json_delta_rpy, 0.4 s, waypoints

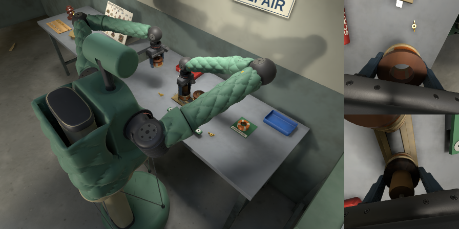R 589 86 100, 0 0 -100, -100 -2 0, 72. L 544 312 221, 0 0 -100, -100 -2 0, 77. Base. Camera -223 -705 1092, 45 51 -74, 74 -67 -1

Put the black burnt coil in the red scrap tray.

{"right": {"position": {"x": 12.8, "y": 9.0, "z": 121.7}, "rotation": {"roll": -0.1, "pitch": 0.1, "yaw": 0.0}, "grip": 0.56}, "left": {"position": {"x": -0.4, "y": 0.2, "z": 2.1}, "grip": 0.61}, "base": {"forward": -0.1, "left": 0.0, "turn_left": 0.0}}
